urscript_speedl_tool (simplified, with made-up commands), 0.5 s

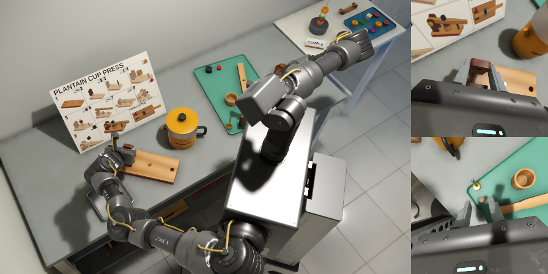R 238 1313 955, -49 87 0, -1 0 100, 36. L -248 1338 771, 15 69 70, 98 0 -21, 39. Base. Camera 1435, 4 85 53, 100 -5 0

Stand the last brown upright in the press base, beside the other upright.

right: speedl(in_tool([0.000, 0.000, 0.000, 0.00, 0.00, 0.00]), a=5)
right: rq_move(171)
left: speedl(in_tool([-0.010, 0.000, 0.009, 0.00, 0.00, 0.00]), a=5)
left: rq_move(254)
set_base([0.000, 0.000, 0.000])
